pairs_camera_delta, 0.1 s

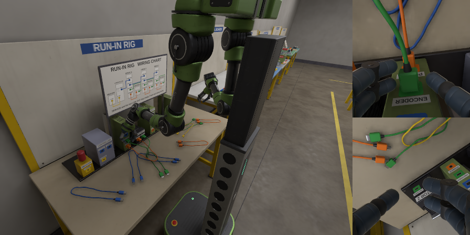R 216 -141 1464, -41 68 60, -84 -3 -54, 27, tips 0 -23 146, 12 21 147, -12 22 147. L -326 157 1177, -14 82 55, -75 27 -60, 33, tips 0 26 145, 12 -24 146, -12 -24 146. Base. Camera 843, 5 -87 -50

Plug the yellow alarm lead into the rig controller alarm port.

R: position x=-3 y=+7 z=+7 rotation rx=-3.3 ry=+4.6 rz=+3.7 grip=-5 thumb thumb_x=+0 thumb_y=+2 thumb_z=+0 index index_x=+0 index_y=-2 index_z=+0 middle middle_x=+0 middle_y=-2 middle_z=+0 | L: position x=+9 y=-9 z=-13 grip=-1 thumb thumb_x=+0 thumb_y=+0 thumb_z=+0 index index_x=+0 index_y=+0 index_z=+0 middle middle_x=+0 middle_y=-1 middle_z=+0 | base forward=+0 left=+0 turn_left=+0.0
